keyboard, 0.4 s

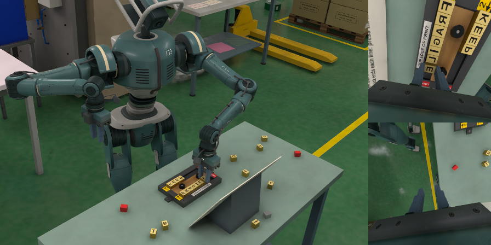R -272 902 1349, 1 100 0, 77 0 -64, 28. L 144 1116 1406, -1 100 0, -72 0 69, 25. Base. Camera 1163, 3 52 85, 100 -6 0

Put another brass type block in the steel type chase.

L> a3 f8 s2 x9
